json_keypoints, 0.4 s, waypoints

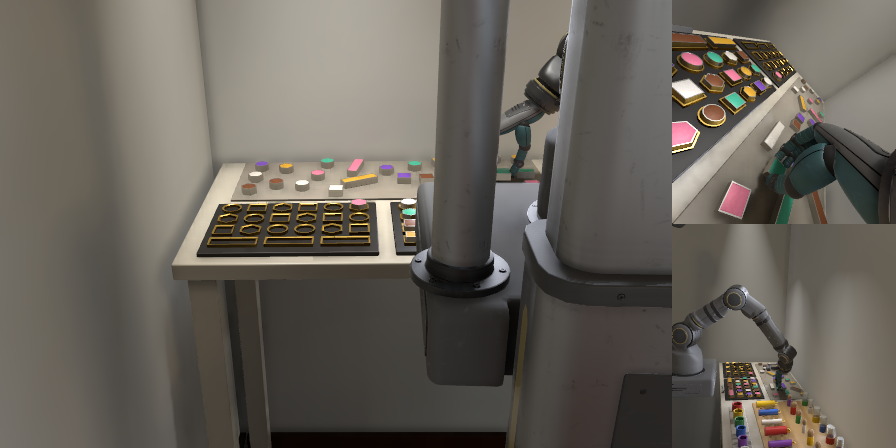R 465 33 32, 0 0 -100, 4 100 0, 19, tips 12 25 105, 18 56 105, 3 56 105. Base. Camera -618 224 430, 91 7 -42, 7 -100 -2
{"arm": {"points": [464.3, 33.5, 151.6, 464.1, 14.0, 31.6, 465.6, 52.7, 31.6], "thumb": [12.5, 24.8, 104.6], "index": [18.1, 55.7, 105.4], "middle": [3.1, 56.4, 105.2]}, "base": [0.0, 0.0, 0.000]}

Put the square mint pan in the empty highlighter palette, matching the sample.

{"arm": {"points": [410.0, 178.6, 175.4, 409.9, 166.7, 55.4, 409.6, 190.6, 55.4], "thumb": [13.4, 36.1, 101.9], "index": [17.8, 48.9, 103.7], "middle": [3.2, 53.3, 104.1]}, "base": [-0.1, 0.1, 0.000]}
